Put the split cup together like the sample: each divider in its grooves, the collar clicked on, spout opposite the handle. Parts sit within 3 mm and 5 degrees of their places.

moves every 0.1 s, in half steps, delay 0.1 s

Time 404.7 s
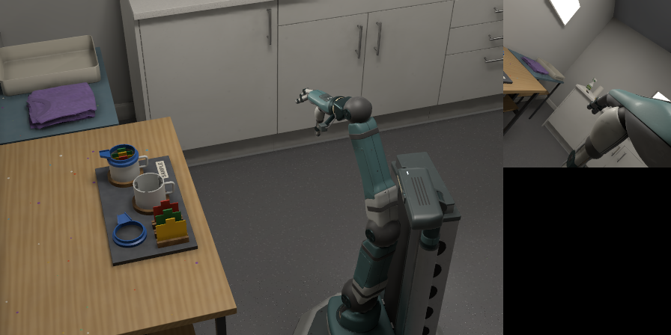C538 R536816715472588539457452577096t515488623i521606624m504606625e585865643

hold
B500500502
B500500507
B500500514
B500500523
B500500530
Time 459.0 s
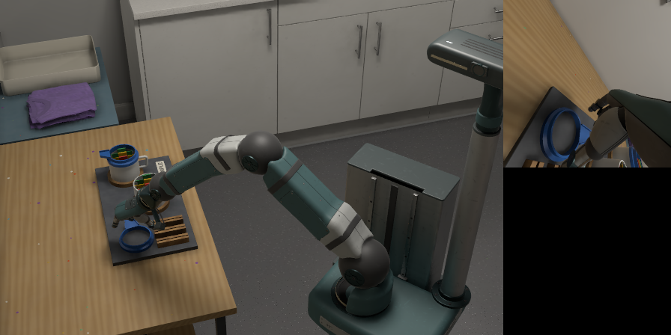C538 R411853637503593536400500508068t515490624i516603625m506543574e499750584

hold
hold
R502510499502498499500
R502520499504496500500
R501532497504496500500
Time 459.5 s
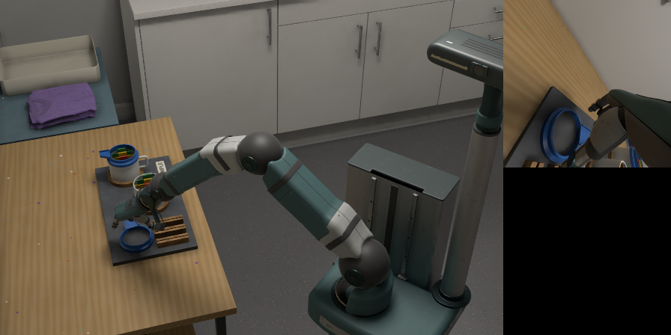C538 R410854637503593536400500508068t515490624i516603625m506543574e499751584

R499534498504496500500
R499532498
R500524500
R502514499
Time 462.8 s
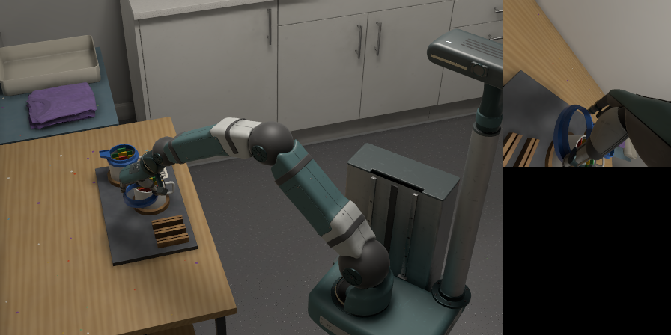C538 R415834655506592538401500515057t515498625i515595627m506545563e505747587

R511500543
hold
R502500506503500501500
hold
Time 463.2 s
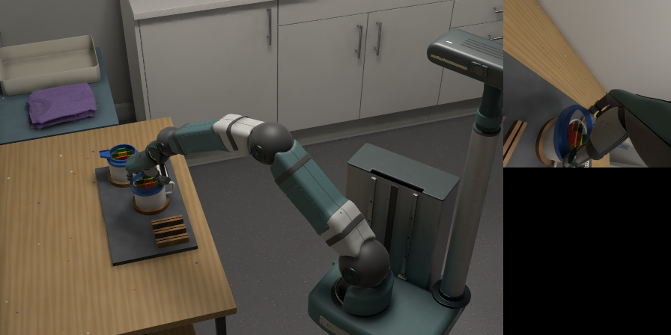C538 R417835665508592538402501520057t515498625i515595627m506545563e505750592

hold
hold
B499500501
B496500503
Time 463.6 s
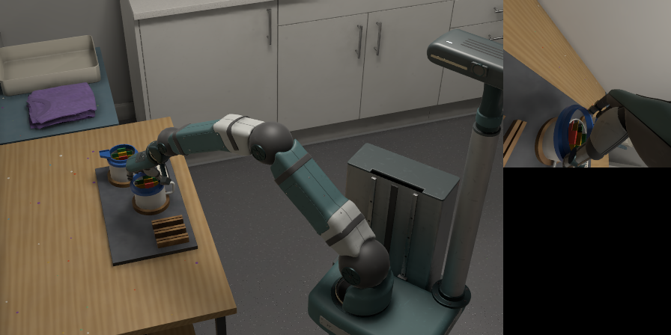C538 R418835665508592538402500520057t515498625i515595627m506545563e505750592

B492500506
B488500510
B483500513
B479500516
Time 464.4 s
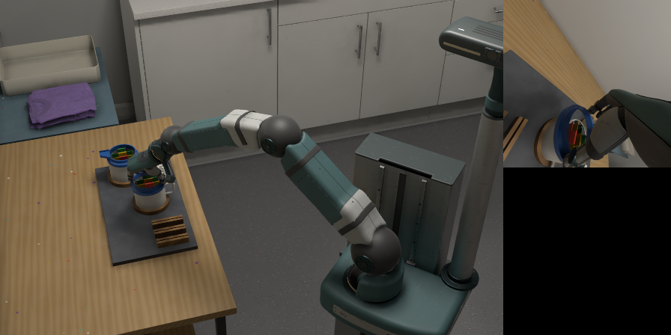C538 R418834665504592539401500511057t515498625i515595627m506545563e512750600

R500500500 B458499530
B455499534
B452498537
B448498540
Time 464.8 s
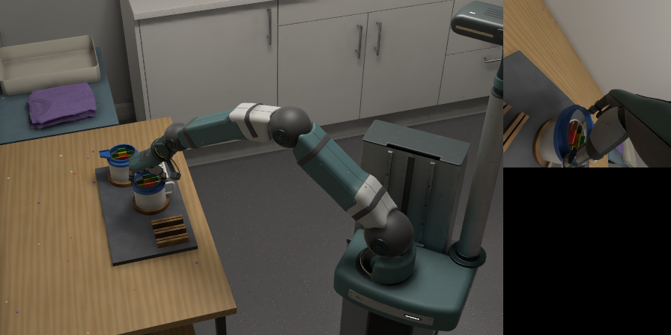C538 R418834666501592539400500502057t515498625i515595627m506545563e518750610

B444498542
B441498543
B439497546
R499500498 B436497549
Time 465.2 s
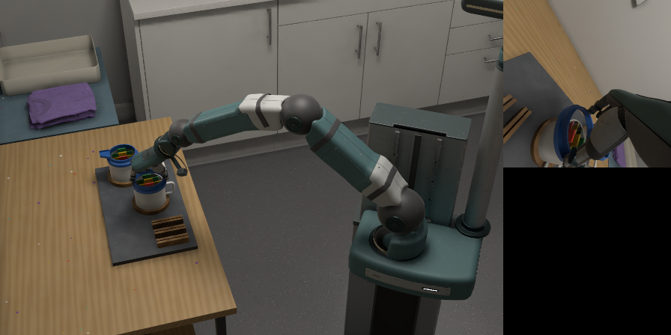C538 R419834667496592539400500491057t515498625i515595627m506545563e524750620

B433497550
B431497551
B428496554
B426496556
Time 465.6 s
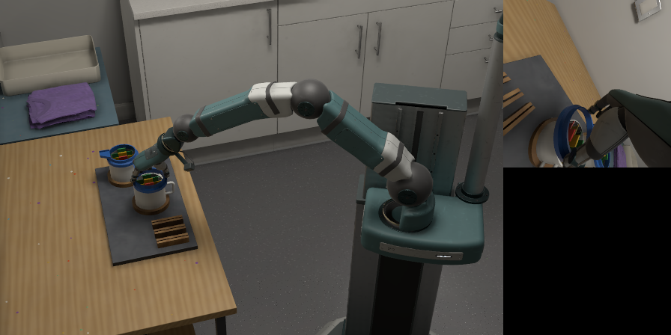C538 R420834668491592538403500477057t515498625i515595627m506545563e530750636

R500500500 B425496556
B424496556
B422495558
B421495559
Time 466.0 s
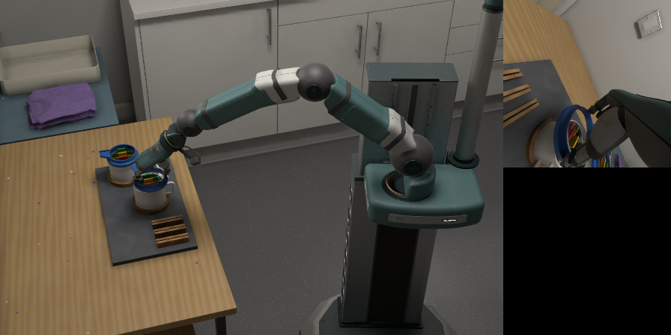C538 R420834669485592536408500461057t515498625i515595627m506545563e534750656

B420495559
B419495558
B419495559
B419495559
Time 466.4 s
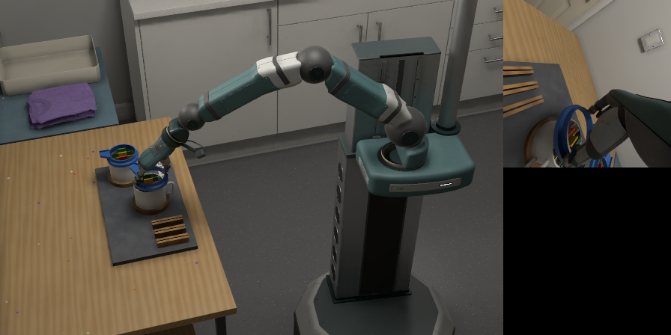C538 R421834671479592533416500446057t515498625i515595627m506545563e535750677

B420495559
B420495559
B421495559
B421495558
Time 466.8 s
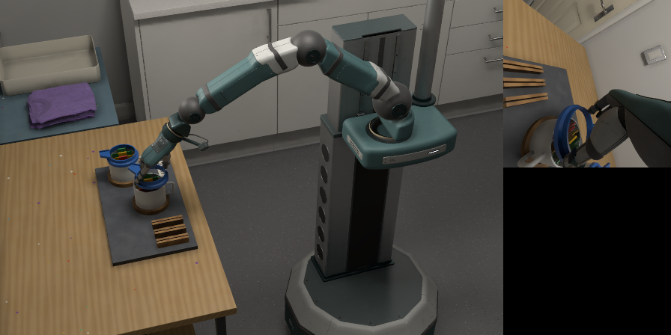C538 R421834673473592529427500432057t515498625i515595627m506545563e532750699

B422495557
B423496556
B425496554
B427496553
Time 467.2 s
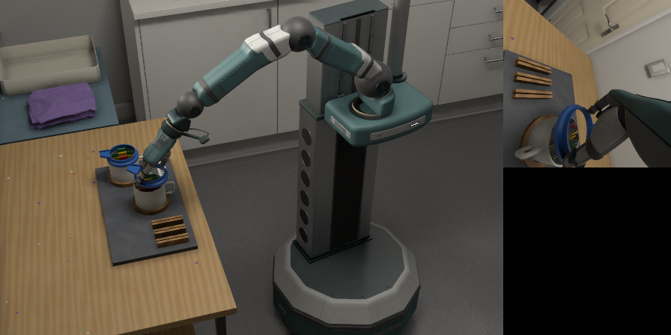C538 R420834674469592524439500421057t515498625i515595627m506545563e526750719

B429496552
B431496550
B433497548
B436497545
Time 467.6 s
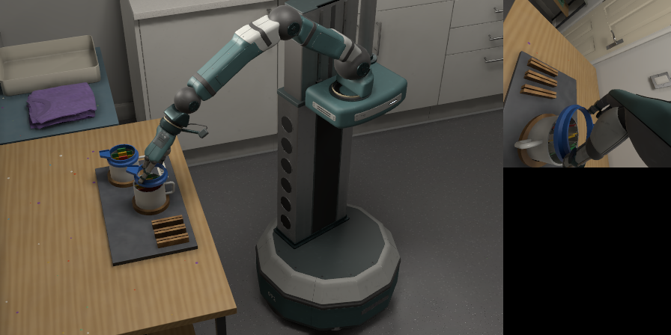C538 R420834675466592519452500412057t515498625i515595627m506545563e517750736

B440497543
B443497542
B445498538
R498500501 B448498534
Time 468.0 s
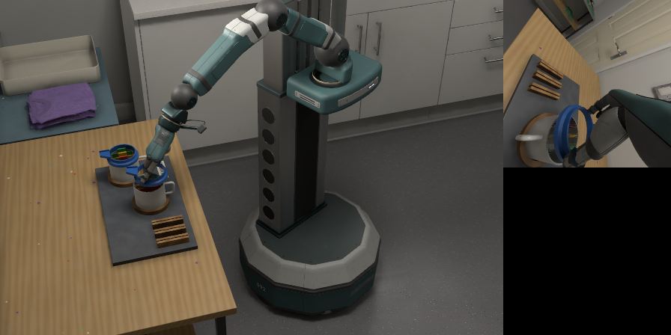C538 R420834676464592514464500407057t515498625i515595627m506545563e508750749

B451498533
B456499531
B460499527
B463499525
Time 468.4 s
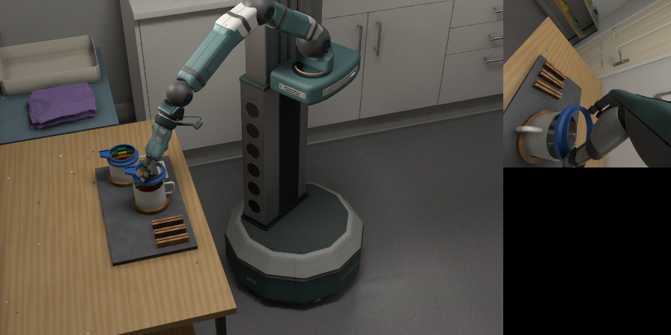C538 R418834677462592510473500404057t515498625i515595627m506545563e499750759

B467499523
R500500500 B471499519
B475500515
R498500501 B479500512
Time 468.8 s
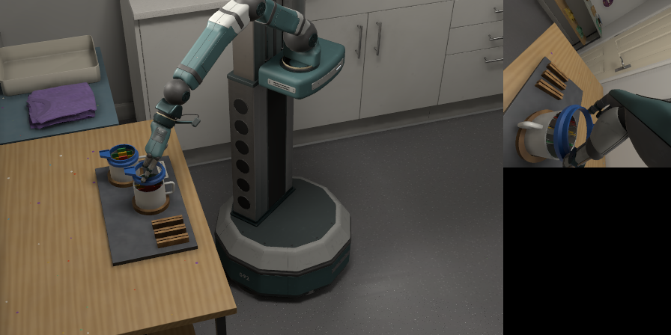C538 R418834678462592507481500402057t515498625i515595627m506545563e491750766

B484500510
B488500510
B492500507
hold
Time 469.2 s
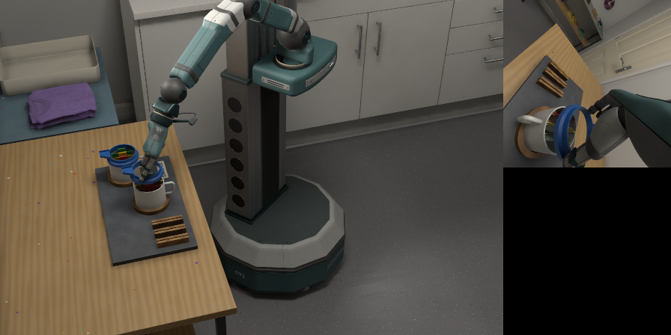C538 R416834679461592507483500401057t515498625i515595627m506545563e487750769

hold
hold
R503506497 B500500500
R504512494
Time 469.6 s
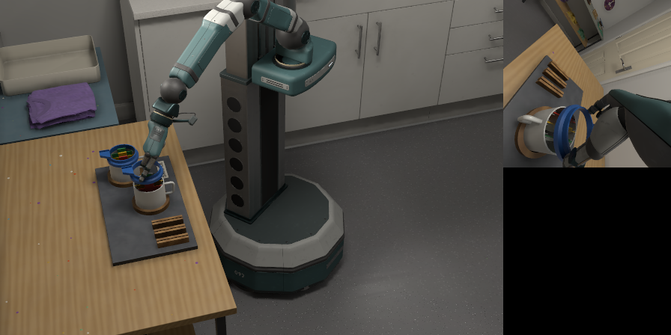C538 R416835679461592507483500401057t515498625i515595627m506545563e487750769

R506512493
R503508497498500501500
R500506500
R500506500
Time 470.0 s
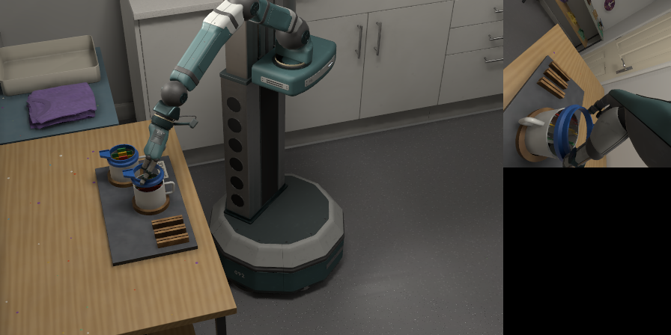C538 R417837678461592506483499401057t515498625i515595627m506545563e487751768

hold
hold
hold
R502512499t501513501i500491501
R504524498t501523501i500481502m500500501
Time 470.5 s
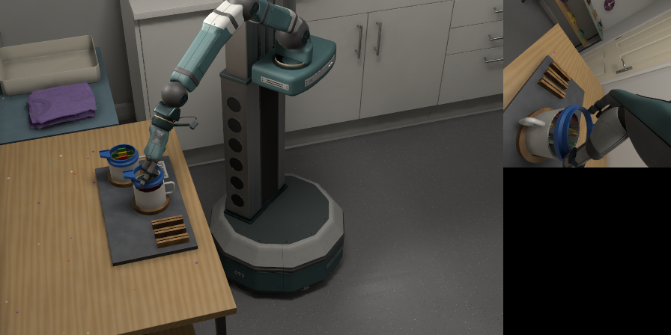C538 R417837678461592506483499401057t515498625i515595627m506545563e487751768

R504530498t502530500i501474502
R502524499i501475501
R503518501t501531500m500500499
R502514499
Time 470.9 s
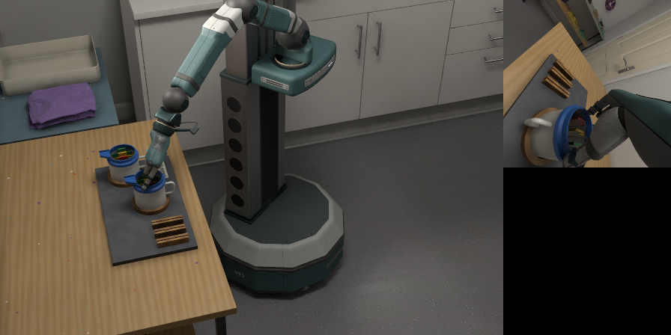C538 R417842677461592506483499401056t516498625i515593627m506545564e486753767

R500516500t501531500i501477501
R500520500
R501524502
R501530502
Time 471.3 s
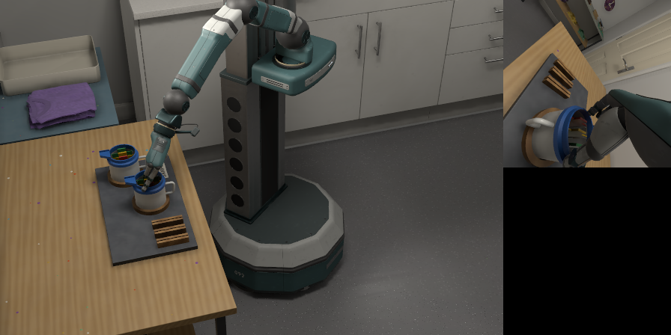C538 R418843677461592505483498401056t514497625i514592627m506545563e486754766

R499534503
R499536503
hold
hold
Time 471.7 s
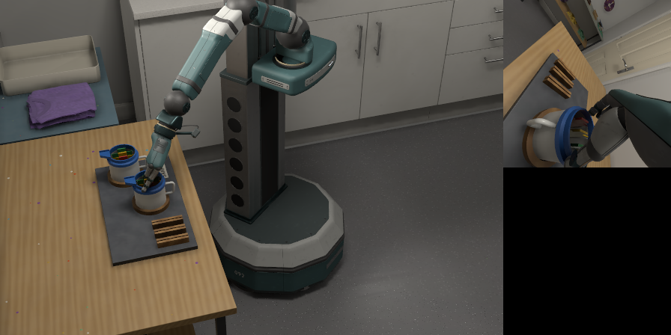C538 R418844677460592504483497401056t512497624i513592627m506545563e486754766

hold
R499518503t502516502i502489502
R499504503t500501500i500501500
R498500501t500498500i500502500
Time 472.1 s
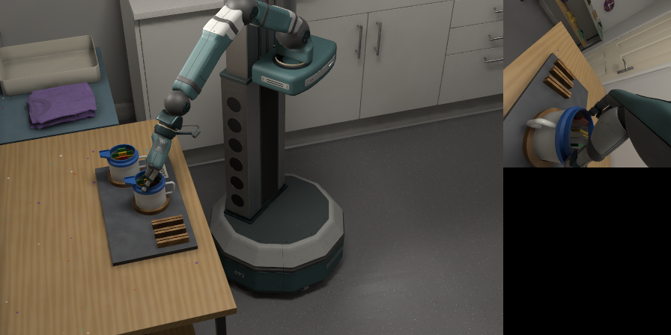C538 R418844677461592504483497401056t512497624i513592627m506545563e486754766

R498496501t500496499i500503499
R500484500t500496500
R501470502
R506446510t500498500
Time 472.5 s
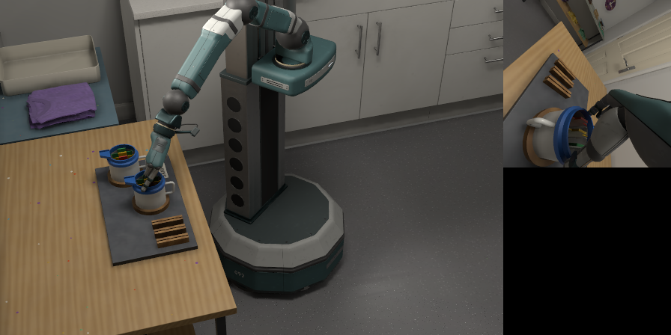C538 R418842677461592505483499401061t512492624i513593627m506545563e487752767

R516430522t500497499i500507498m500499503
R530430541t501497500i501510498m500499506
R544440559t502497499i502512497
R552448572m500500506
